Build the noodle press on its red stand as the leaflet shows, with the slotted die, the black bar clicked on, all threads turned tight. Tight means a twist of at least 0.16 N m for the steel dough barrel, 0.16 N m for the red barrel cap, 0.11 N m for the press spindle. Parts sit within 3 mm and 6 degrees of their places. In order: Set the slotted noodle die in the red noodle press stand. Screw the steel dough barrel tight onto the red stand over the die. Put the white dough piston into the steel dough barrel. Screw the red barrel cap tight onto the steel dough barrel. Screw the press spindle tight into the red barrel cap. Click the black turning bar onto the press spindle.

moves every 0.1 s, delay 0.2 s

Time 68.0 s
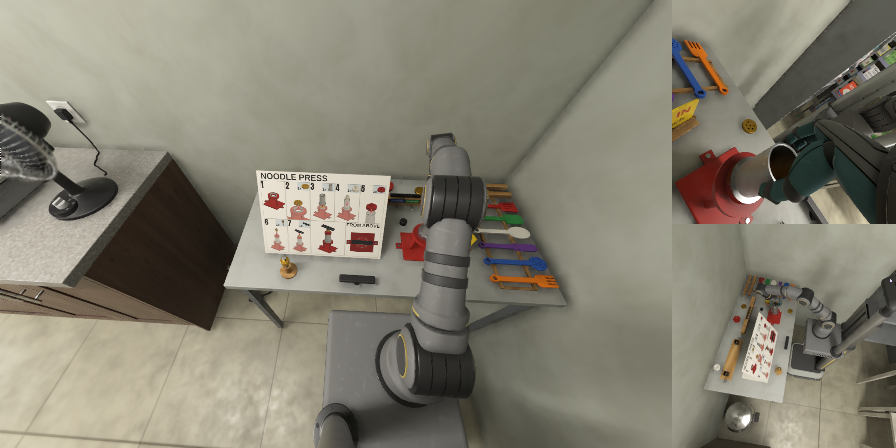C554 R576637356500600500513500401044t512510605i519566605m504566606e545568311 E503554

hold
Rt500511499i499493499m500493499
R499499500500497500500t500501500i500499500m500499500
R499499500500495500500t500499500i500501500m500501500
R500499501500491500500t500499500i500501500m500502500
R500499501500482500500t499498500i500502500m500502500
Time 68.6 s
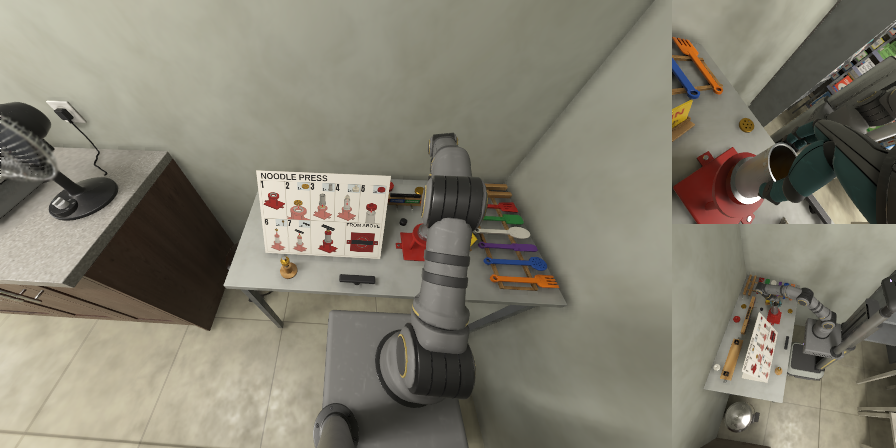C554 R576637356500600500513500401046t513508605i519567606m504567606e545568311 E503554

R500500501500471500500t499498500i500502500m500503500
R500500500500457500500t500493500i500508500m500509500
R500500500500445500500t500496499i499509499m500507499e489471472
R500499500500439500500t500497500i499506500m500504499
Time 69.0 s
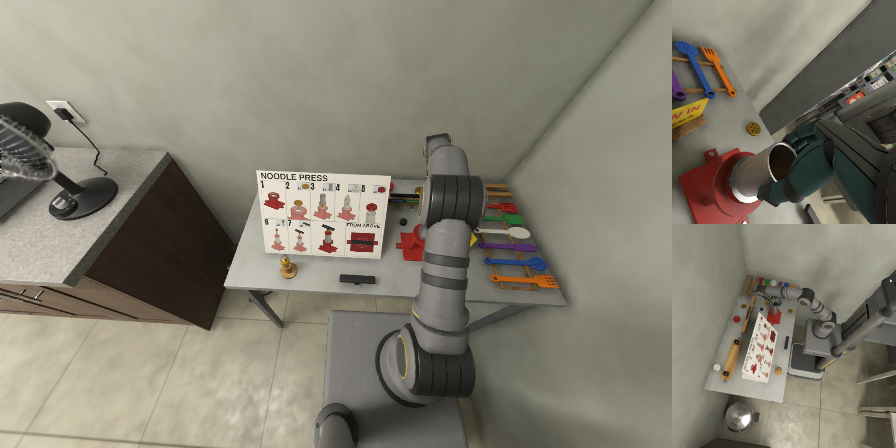C554 R576637356500600500539500408051t512506605i519570606m504570606e542564307 E503554

R500499501500437500500i499501500
R500499501500437500500
R499499500500437500500t500501500
R499499500500438500500
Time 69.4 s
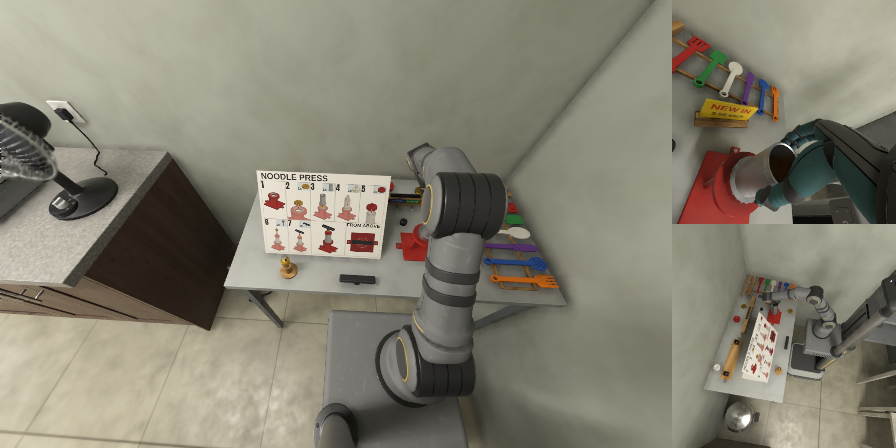C554 R576638356500600500593500462061t512502605i518577605m504576605e540553293 E503554

R499500500500438500500
R499500500500441500500
R499500499500445500500
R500500500500454501500
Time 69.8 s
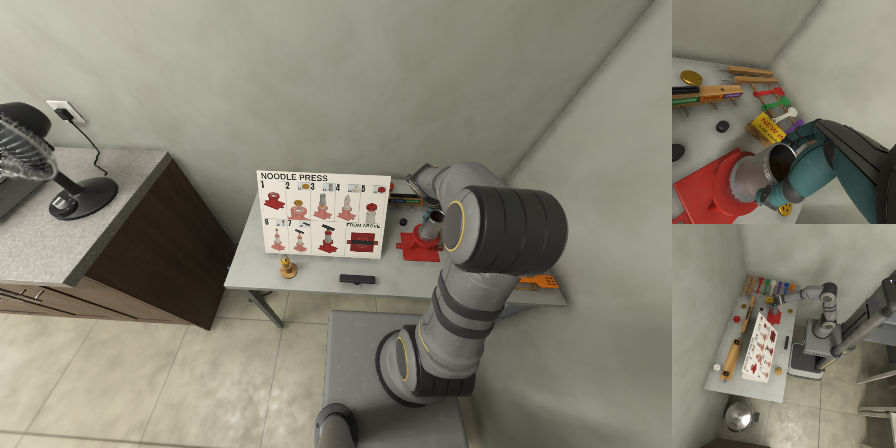C554 R576637357500600500591500541060t512503605i518576606m504576605e541546278 E503554

R500500501501465500500
R501500501501473500500
R501500500500476500500
R501500500500477500500
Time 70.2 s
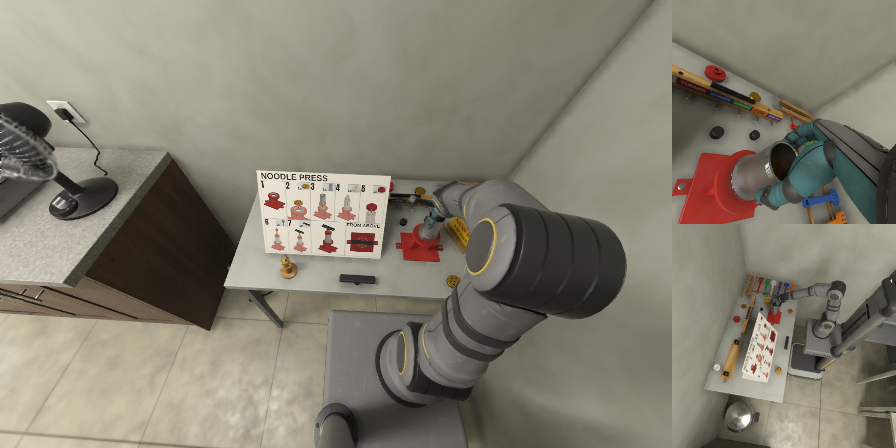C554 R575638356500600500556500583060t512503605i518576606m504576605e543544273 E503554

R501500500500476500500e515501497
R500500501500473500500
R501499501500470500500
R500498502501468500500
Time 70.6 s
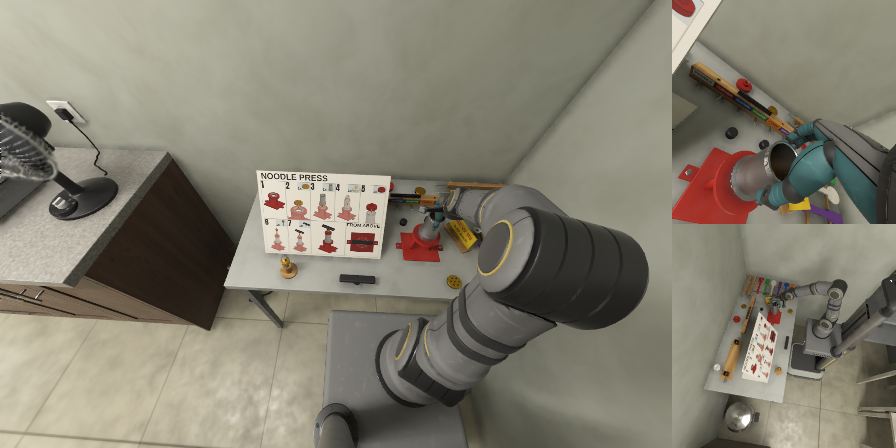C554 R575638356500600499529500596060t512503605i518576606m504576605e548545272 E503554

R500499501501465501500
R500499501500455501500
R501500500500445500500
R501500499500439500500
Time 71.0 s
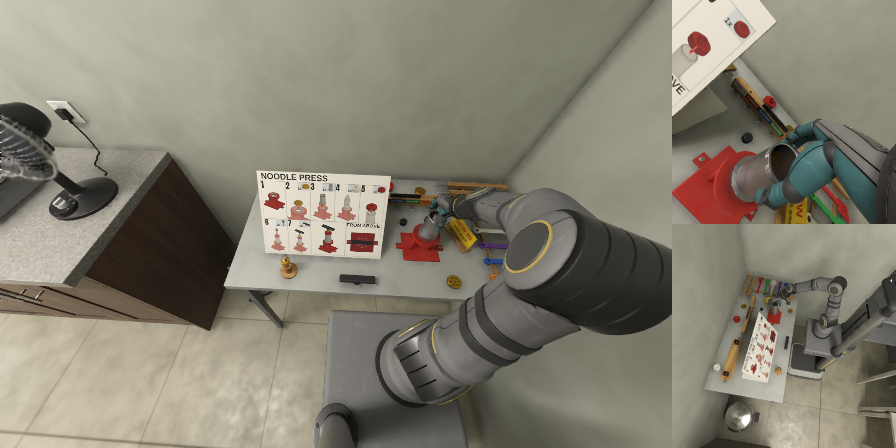C554 R575637356500600500487500599060t512503605i518576606m504576605e557547272 E503554

R502501499500437500500
R502501499500437500500
R501501499500437500500
R501500499500438500500
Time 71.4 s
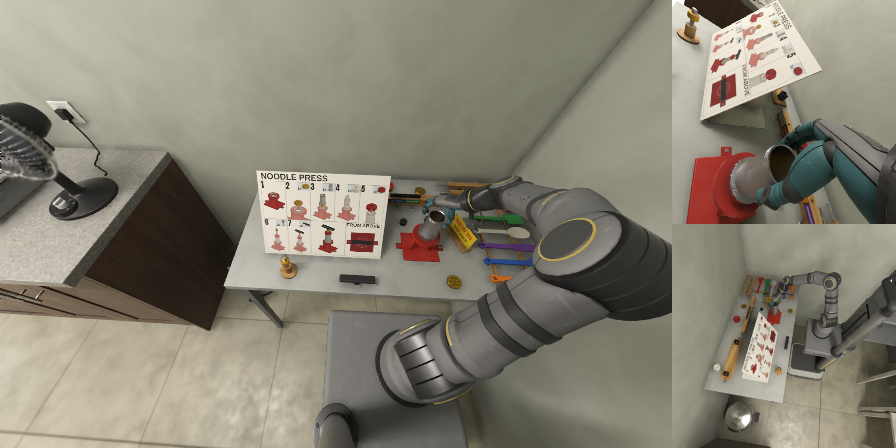C554 R575637356500600500421500561060t512503605i518576606m504576605e573556280 E503554

R501500500499438500500
R501500500499438500500
R500500500499440499500
R500499500500449499500
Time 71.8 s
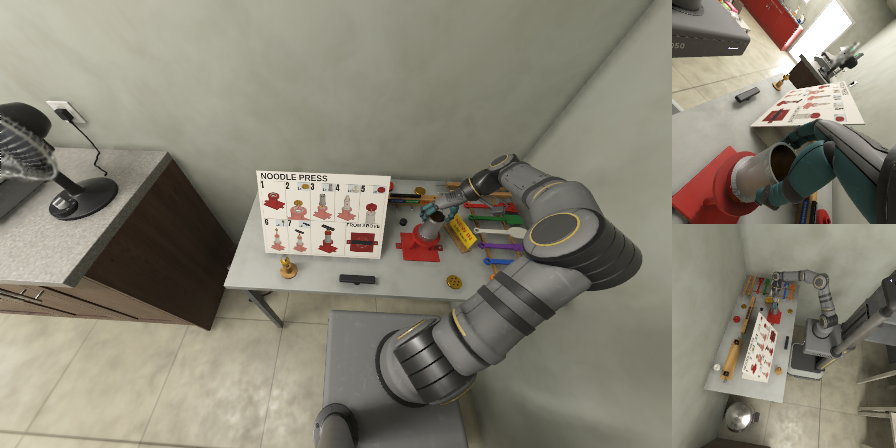C554 R576638356500600501401500485060t512503605i518576606m504576605e579569293 E503554

R499499500500462500500
R499499500499479500500
hold
hold
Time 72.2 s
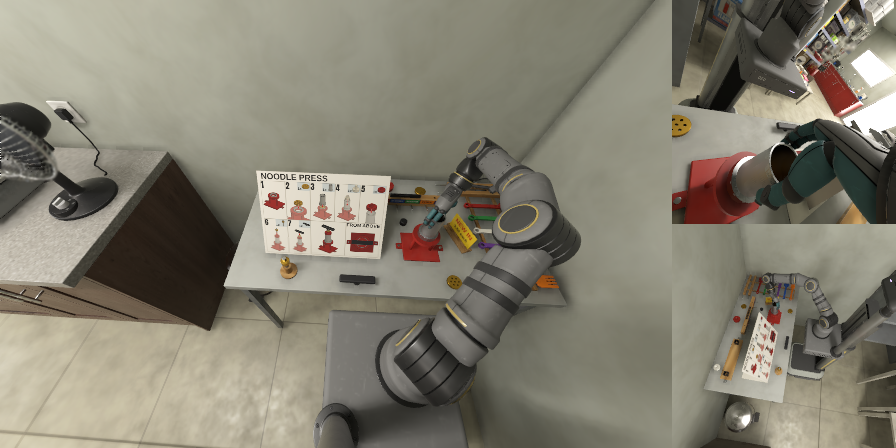C554 R576638356500600501428500431060t512503605i518576606m504576605e577575301 E503554

R500499500500500500500
hold
Rt500503500i500497500m500497500
Rt500504500i500496500m500495500
Rt500504500i500496500
R501500501500501500500t500504500i500496500m500495500
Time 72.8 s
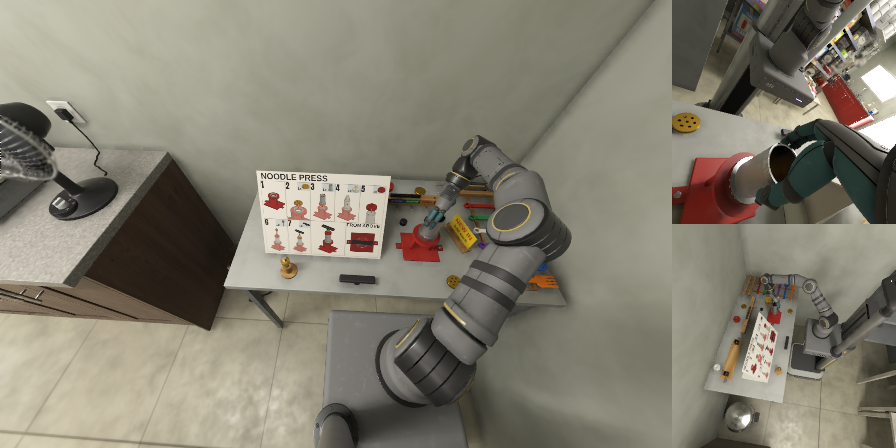C554 R576637356500600500430500428057t513504605i518575606m504574605e577575302 E503554

R501500501500502500500t500504500i500496500m500495500
R500500500t500504500i500496500m500495500
R500500500500502500500t500504500i500495500m499500500
R500500500500504500500t500499500i500495500
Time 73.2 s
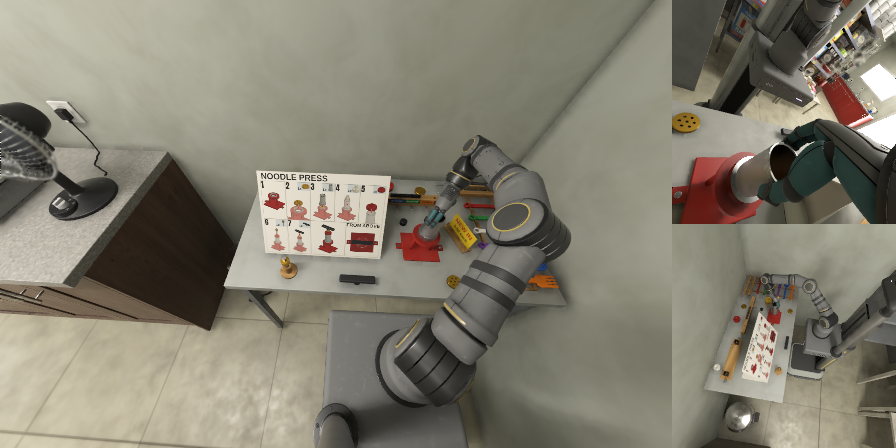C554 R576638356500600500429500429048t513509605i518570606m504569605e577576302 E503554

R500500500500508500500t500501500i500499500m500499500
R500500500501517500500t501510499i499495499m500496499
R500500500501529500500t502518498i499490499m500493499
R500500500500545500500t502522497i499487498m500493499
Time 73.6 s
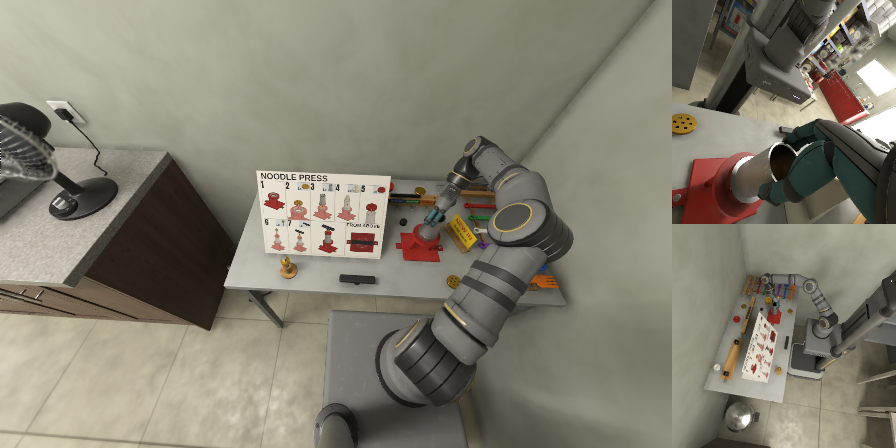C554 R576638356500600500424500435048t512508605i518568606m503569605e577574300 E503554

R499499500500558500500
R499499500500565500500t502522496i499485497m501492498
R499499500500566501500
R499499500500566501500i500486498
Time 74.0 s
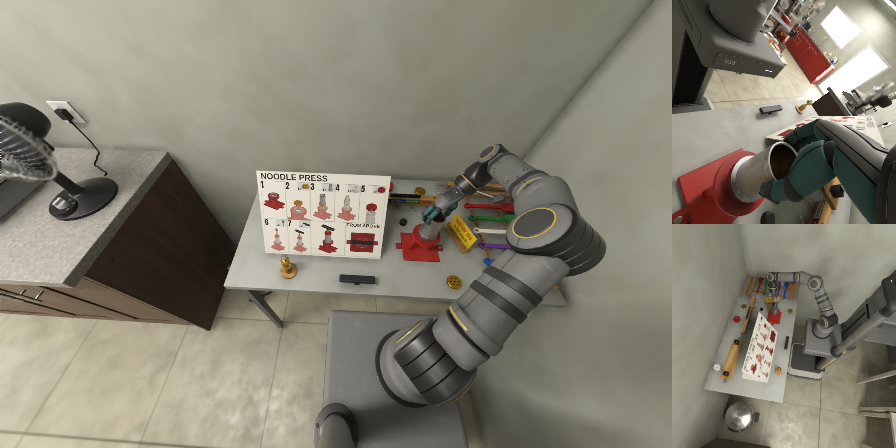C554 R576638356501600500401501489044t512510605i518567605m503567605e579565289 E503554

R499499501500566500500
R500499501500567500500
R500499501501567500500
R500499500500566500500
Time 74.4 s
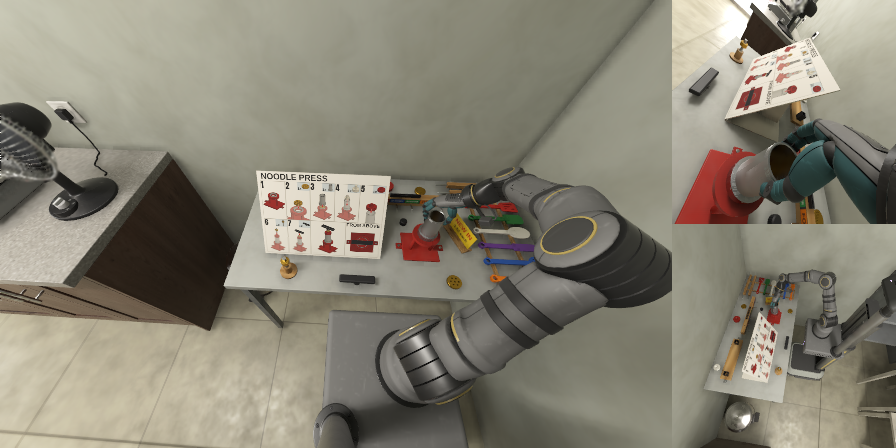C554 R575638356500600500426500567044t512510605i519567605m504567605e568552276 E503554

R500500500500562500500
R500499500500549500500
R500499500501535499500
R500499500500525499500t504521497i498485498
